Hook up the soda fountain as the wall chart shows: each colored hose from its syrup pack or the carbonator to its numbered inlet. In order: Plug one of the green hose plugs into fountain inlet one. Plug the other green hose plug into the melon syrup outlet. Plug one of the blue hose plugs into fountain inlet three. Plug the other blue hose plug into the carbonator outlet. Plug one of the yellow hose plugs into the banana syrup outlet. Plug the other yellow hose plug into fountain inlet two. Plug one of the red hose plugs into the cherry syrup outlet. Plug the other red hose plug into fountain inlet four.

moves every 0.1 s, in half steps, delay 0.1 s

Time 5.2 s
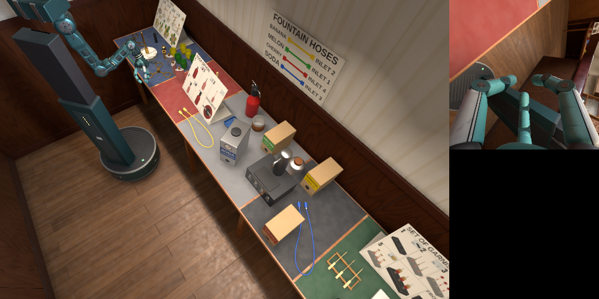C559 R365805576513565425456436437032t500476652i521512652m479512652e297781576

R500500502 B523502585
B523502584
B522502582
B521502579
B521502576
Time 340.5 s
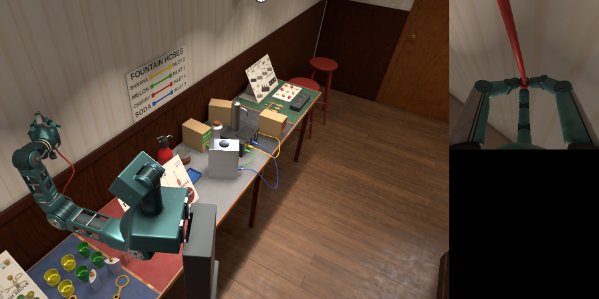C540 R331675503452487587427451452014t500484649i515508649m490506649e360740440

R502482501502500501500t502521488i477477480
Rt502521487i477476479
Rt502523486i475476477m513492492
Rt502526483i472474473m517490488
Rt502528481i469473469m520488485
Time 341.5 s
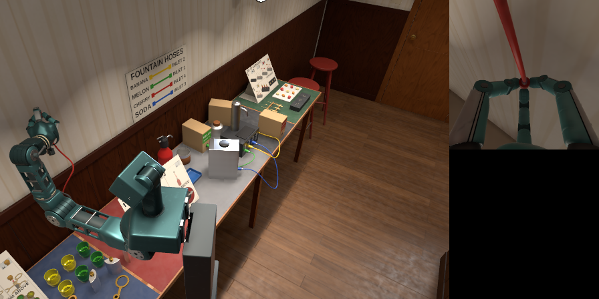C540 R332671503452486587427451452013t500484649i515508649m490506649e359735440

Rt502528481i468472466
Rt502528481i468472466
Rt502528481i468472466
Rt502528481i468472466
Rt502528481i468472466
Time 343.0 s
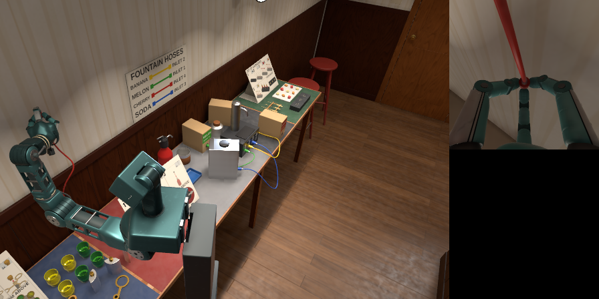C540 R331671503452486587427451452013t500484649i514508649m490506649e359735440

Rt502527481i469471466
Rt502528481i468471466
Rt502528481i469471466
Rt502528482i469471467m518490487
Rt502527482i469470467
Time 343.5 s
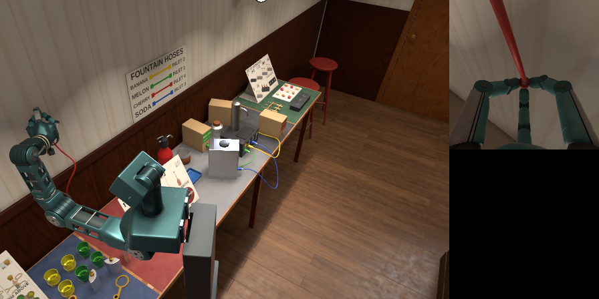C540 R331671503452486587427451452013t500484649i514508649m490506649e359735440

Rt502527482i469470467
Rt502528481i469470467
Rt502528481i469470467
Rt502528481i469470467
Rt502528482i469470467
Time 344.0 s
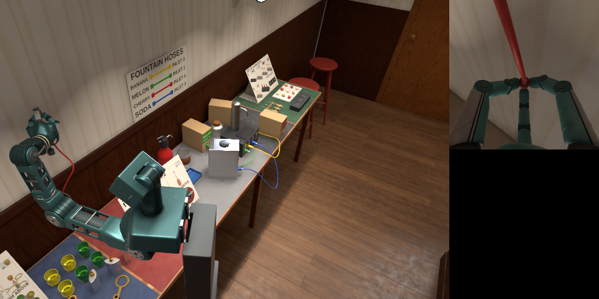C540 R331671503452486587427451452013t500484649i514508649m490506649e359735440

Rt502528482i469470467
Rt502528482i469470467
Rt502528480i469470466
Rt502528480i469470466
Rt502528480i469470466
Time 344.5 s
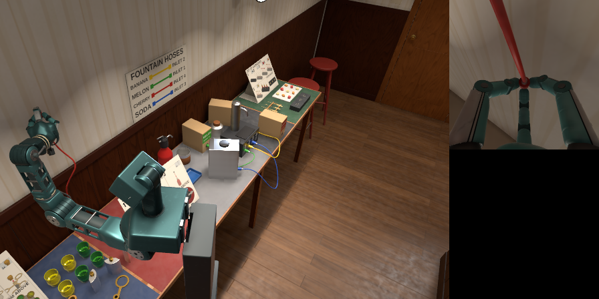C540 R331671503452486587427451452013t500484649i514508649m490506649e359735440

Rt502528481i469470467m519490487
Rt502527481i469470467
Rt502527482i469470467 B495500503
Rt502528481i469470466 B487500507
Rt502528481i469470467 B477500513
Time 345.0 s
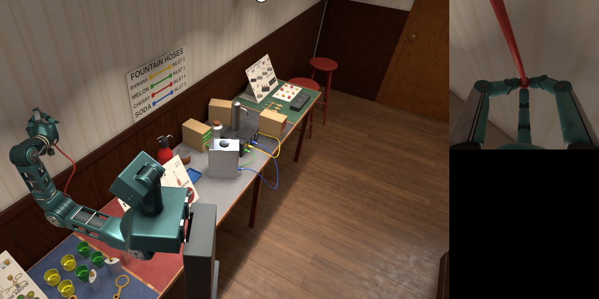C540 R331672503452486587427451452013t500484649i514508649m490506649e360735440

Rt502528481i469470467 B468500518
Rt502526483i471471470m516491489 B459499523
R510496498t502520488i476474477m511494493 B451499527
Rt502520488i477475478m510495494 B444499530
R503500499t502521487i477475478 B439498533
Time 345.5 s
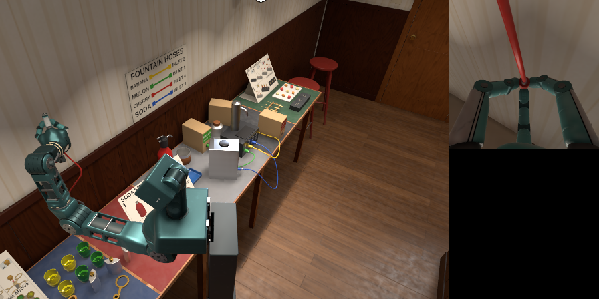C540 R345672491445486583431451446013t500484649i515508649m489506649e376735432

Rt502521487i477475478m510495494 B434498537
Rt502521487i477475478m510495494 B431498537
Rt502521487i477475478m510495494 B429498538
Rt502521487i477475478m510495494 B429497540
Rt502521487i477475478m510495494 B429497539
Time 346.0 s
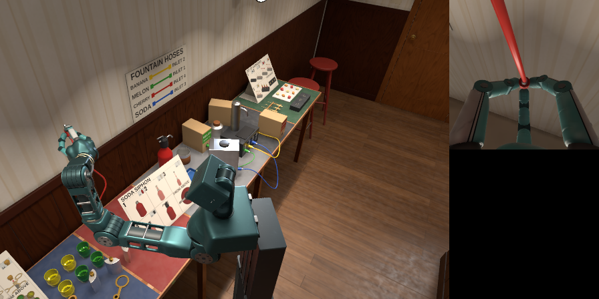C540 R372672475435486574439451437014t500484649i515508649m489506649e409736421

Rt502521487i477475478m510495494 B431498537
Rt502521487i477475478m510495494 B435498534
Rt502521487i477475478m510495494 B440498533
Rt502521487i477475478m510495494 B446498530
Rt502521488i477475479m510495494 B453499525
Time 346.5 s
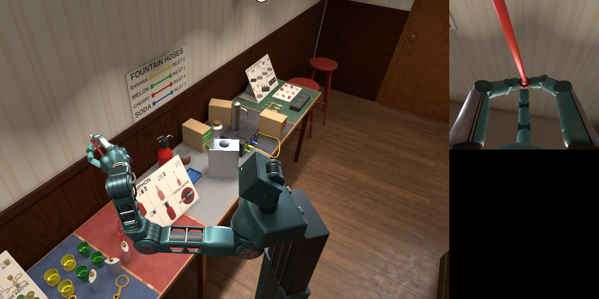C540 R399671463425486565448451430014t500484649i515508649m489506649e443736414

Rt502521488i477475479m510495494 B461499521
Rt502521487i477475478m510495494 B470499516
R493502501t502521487i477475478m510495494 B479499511
Rt502521487i477475478m510495494 B489500505
Rt502521487i477475478m510495494
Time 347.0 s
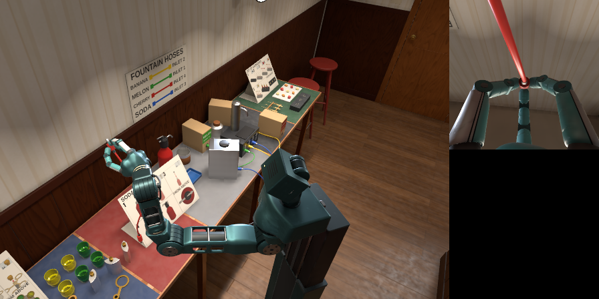C540 R412671459421486560453451427014t500484649i515508649m489506649e462736412

Rt502521487i477475478m510495494
Rt502521487i477475478m510495494
Rt502521487i477475478m510495494
Rt502521487i477475478m510495494
Rt502521487i477475478m510495494
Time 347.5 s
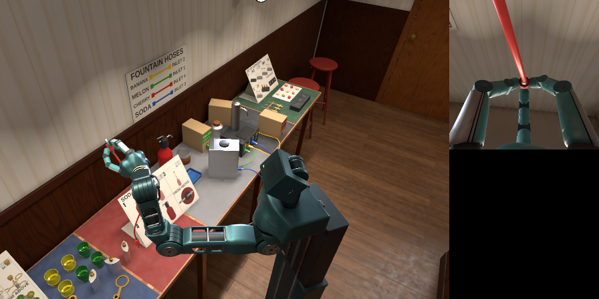C540 R411672459421486560453451427014t500484649i515508649m489506649e463736412

Rt502521487i477475478m510495494
Rt502521487i477475478m510495494
Rt502521487i477475478m510495494
Rt502521487i477475478m510495494
Rt502521487i477475478
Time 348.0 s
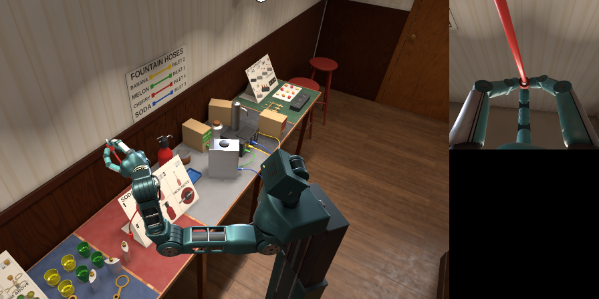C540 R411672459421486560453451427014t500484649i515508649m489506649e463736412

Rt502521487i477475478
Rt502521487i477475478
Rt502521487i477475478
Rt502521487i477475478
Rt502521487i477475478
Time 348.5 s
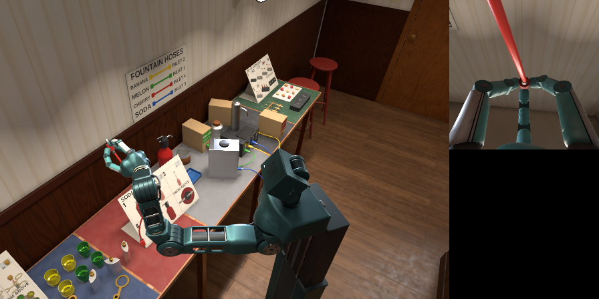C540 R412672459421486560453451427014t500484649i515508649m489506649e463736412

Rt502521487i477475478
R502510501t502521487i477475478
R502528501t502521487i477475478
R503554499499502497500t502521487i477475479
R503578499496504494500t502521487i477475479
